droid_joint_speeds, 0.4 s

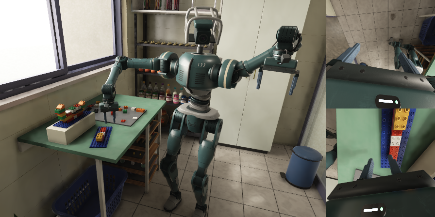R joints 92 66 -114 96 -91 69 -23, 444 -381 94, -1 0 -100, 80 -60 0, 41. L joints 10 128 -1 93 128 -97 2, 332 479 451, 0 0 -100, 0 -100 0, 110. Torso joints 462. Base. Camera 1275 559 679, -78 -51 -37, -56 83 4

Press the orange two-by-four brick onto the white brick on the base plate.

[0.01, 0.87, -0.12, 0.86, -0.41, 0.01, -0.56, 0.63, 0.00, 0.00, 0.00, 0.01, 0.00, 0.01, 0.00, 0.00, 0.003, 0.000, 0.000, 0.000]
